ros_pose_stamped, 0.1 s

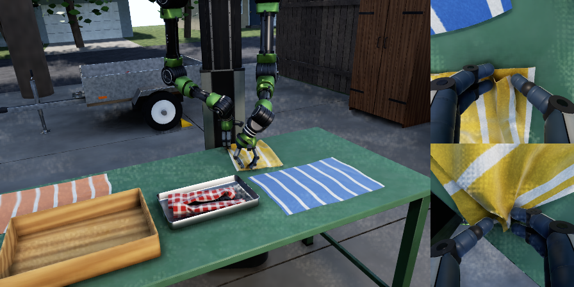R 207 10 24, 3 1 -100, 98 -21 3, 21, tips 0 -20 146, 12 19 147, -12 18 147. L 442 81 23, 0 0 -100, -1 -100 0, 21, tips 0 20 146, 12 -19 147, -12 -19 147. Base. Camera 1731 -36 673, -92 -1 -39, 1 100 -5
right_pose: {position: {x: 0.2074, y: 0.0095, z: 0.0240}, orientation: {x: 0.778, y: 0.629, z: 0.016, w: 0.006}}
right_gripper: {position: 0.0213}
right_thumb: {thumb_x: 0.0000, thumb_y: -0.0198, thumb_z: 0.1456}
right_index: {index_x: 0.0115, index_y: 0.0187, index_z: 0.1467}
right_middle: {middle_x: -0.0115, middle_y: 0.0185, middle_z: 0.1468}
left_pose: {position: {x: 0.4423, y: 0.0812, z: 0.0235}, orientation: {x: -1.000, y: 0.006, z: -0.002, w: 0.002}}
left_gripper: {position: 0.0212}
left_thumb: {thumb_x: 0.0000, thumb_y: 0.0196, thumb_z: 0.1457}
left_index: {index_x: 0.0115, index_y: -0.0186, index_z: 0.1465}
left_middle: {middle_x: -0.0115, middle_y: -0.0187, middle_z: 0.1468}
base: {forward: 0.0000, left: 0.0000, turn_left: 0.000}

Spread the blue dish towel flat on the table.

right_pose: {position: {x: 0.2019, y: 0.0097, z: 0.0246}, orientation: {x: 0.777, y: 0.629, z: 0.016, w: 0.006}}
right_gripper: {position: 0.0264}
right_thumb: {thumb_x: 0.0000, thumb_y: -0.0228, thumb_z: 0.1456}
right_index: {index_x: 0.0115, index_y: 0.0217, index_z: 0.1467}
right_middle: {middle_x: -0.0115, middle_y: 0.0215, middle_z: 0.1468}
left_pose: {position: {x: 0.4431, y: 0.0750, z: 0.0249}, orientation: {x: -1.000, y: 0.006, z: -0.002, w: 0.002}}
left_gripper: {position: 0.0264}
left_thumb: {thumb_x: 0.0000, thumb_y: 0.0226, thumb_z: 0.1457}
left_index: {index_x: 0.0115, index_y: -0.0216, index_z: 0.1465}
left_middle: {middle_x: -0.0115, middle_y: -0.0217, middle_z: 0.1468}
base: {forward: 0.0002, left: -0.0001, turn_left: 0.000}
